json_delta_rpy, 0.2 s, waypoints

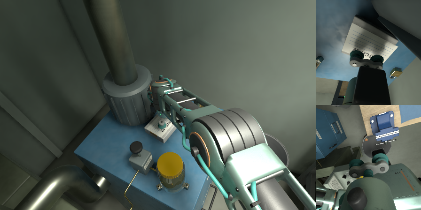R 382 63 1321, 0 0 -100, 0 -100 0, 40. L 509 770 924, 7 10 -99, 99 8 8, 40. Camera 125 501 1537, 54 40 -74, 48 -87 -12

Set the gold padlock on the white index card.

{"right": {"position": {"x": 0.6, "y": -0.3, "z": -0.1}}, "left": {"position": {"x": 27.5, "y": -9.4, "z": 4.1}, "rotation": {"roll": 5.0, "pitch": -1.0, "yaw": -9.8}}}
